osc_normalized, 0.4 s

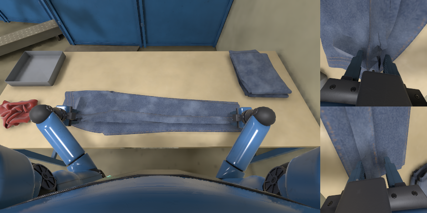R 428 -390 847, 39 0 -92, 92 0 39, 47. L 437 449 847, 39 0 -92, -92 0 -39, 47. Base. Head 0 60. Camera 97 0 1552, 50 0 -87, 0 -100 0

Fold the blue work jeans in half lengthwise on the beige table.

[0.000, 0.000, 0.257, 0.000, 0.000, 0.000, 0.00, -0.001, 0.000, 0.259, 0.000, 0.000, 0.000, -0.01, 0.000, 0.000, 0.000, 0.000, 0.000]
